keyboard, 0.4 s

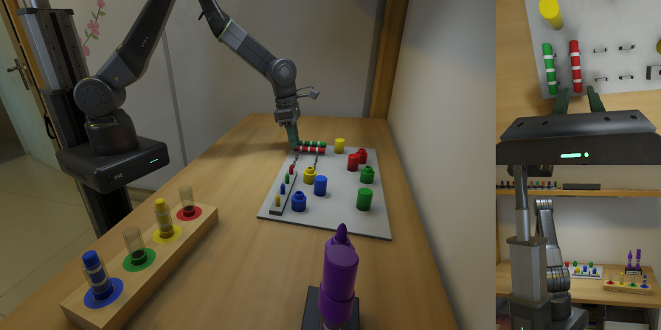R 136 325 818, 19 98 -7, -34 0 -94, 34. Base. Camera 370, -2 44 90, 100 5 0

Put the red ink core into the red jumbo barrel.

> f13
